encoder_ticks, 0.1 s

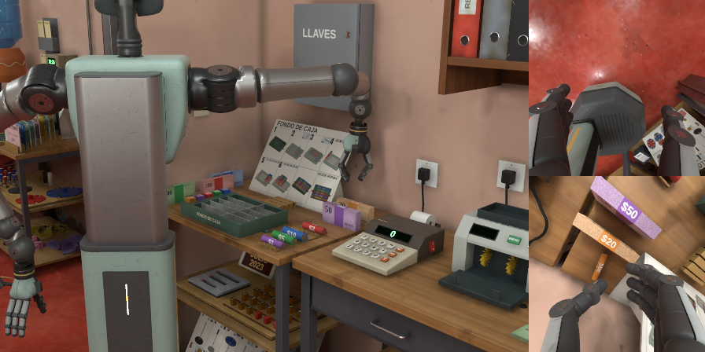R joints 109 80 -120 69 -78 10 -1, 429 -665 946, 4 5 -100, 18 98 6, 27, tips 0 -23 145, 23 21 147, 0 22 147, -23 21 147. L joints 33 63 -121 99 -5 -32 -88, 134 370 574, 0 0 -100, 97 -25 0, 126, tips 0 76 145, 23 -74 147, 0 -74 147, -23 -74 147. Torso joints 775. Base. Camera -1659 -319 1518, 96 -2 -26, -2 -100 0
3283,2962,678,2830,1158,2167,2036,27,0,-23,145,23,21,147,0,22,147,-23,21,147,2422,2761,666,3176,1993,1683,1045,126,0,76,145,23,-74,147,0,-74,147,-23,-74,147,775,0,0,2048

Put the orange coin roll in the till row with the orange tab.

3213,2935,675,2741,1226,2204,2130,27,0,-24,144,23,22,147,0,21,146,-23,22,147,2422,2761,666,3176,1992,1684,1045,126,0,76,145,23,-74,147,0,-74,147,-23,-74,147,775,0,0,2048
